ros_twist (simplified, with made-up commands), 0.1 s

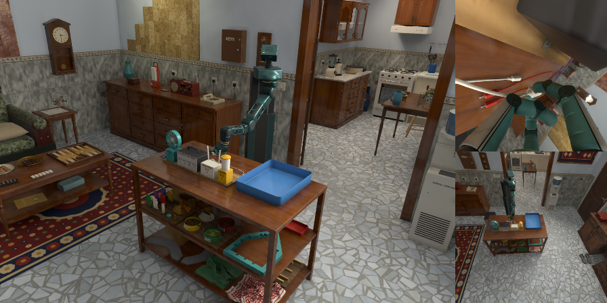R 359 -460 75, -56 -48 -68, -49 -47 73, 20, tips 0 30 107, 11 6 150, -11 6 150. Base. Camera 2588 -691 1040, -91 14 -39, 14 99 3

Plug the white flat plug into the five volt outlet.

twist: {linear: {x: 0.032, y: 0.084, z: 0.194}, angular: {x: -0.83, y: -0.19, z: -0.21}}
gripper: {position: 0.023}
thumb: {thumb_x: 0.000, thumb_y: 0.000, thumb_z: 0.000}
index: {index_x: 0.000, index_y: 0.000, index_z: 0.000}
middle: {middle_x: 0.000, middle_y: 0.000, middle_z: 0.000}
cmd_vel: {linear: {x: 0.000, y: 0.000}, angular: {z: 0.00}}
